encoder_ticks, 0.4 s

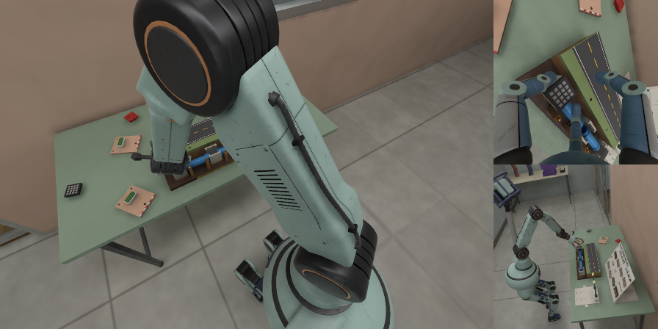R joints -16 23 124 54 -24 26, 519 81 118, 65 -12 -75, 22 -91 34, 67, tips 0 -41 146, 35 21 147, -36 21 147. Torso joints 220. Base. Camera 26 162 704, 40 -37 -84, -68 -73 0
1865,2311,3453,2659,1771,2347,67,0,-41,146,35,21,147,-36,21,147,220,0,0,2048

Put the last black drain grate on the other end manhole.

1878,2279,3454,2397,1852,2451,72,0,-44,146,38,22,147,-38,22,147,220,0,0,2048
